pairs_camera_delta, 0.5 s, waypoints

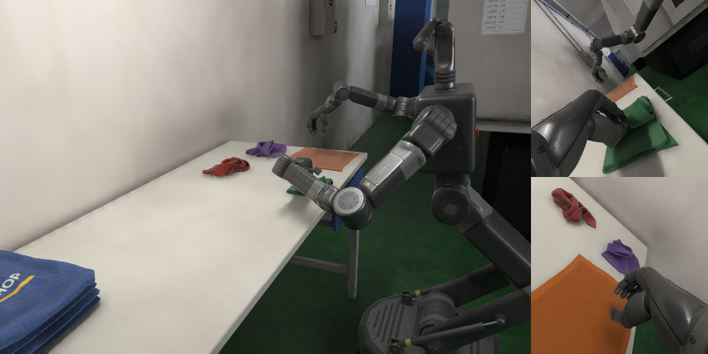R 239 -201 2015, 3 94 33, -91 -11 40, 26, tips 15 27 124, 21 68 125, 4 68 125, -12 68 121, -28 70 109. L 159 12 1635, 24 63 73, -32 77 -56, 0, tips 17 -42 123, 22 -57 127, 3 -55 126, -13 -48 122, -28 -49 109. Base. Camera 1405, -3 -94 -33

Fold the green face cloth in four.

R: grip=-1 thumb thumb_x=+0 thumb_y=+0 thumb_z=+0 index index_x=+0 index_y=+0 index_z=+0 middle middle_x=+0 middle_y=+0 middle_z=+0 ring ring_x=+0 ring_y=+0 ring_z=+0 little little_x=+0 little_y=+0 little_z=+0 | L: position x=-3 y=+15 z=-4 rotation rx=-0.2 ry=+0.2 rz=-0.2 thumb thumb_x=+4 thumb_y=-37 thumb_z=-23 index index_x=-3 index_y=+27 index_z=-13 middle middle_x=+1 middle_y=+12 middle_z=-6 ring ring_x=+0 ring_y=+0 ring_z=+0 little little_x=+0 little_y=+0 little_z=+0 | base forward=+0 left=+0 turn_left=+0.0
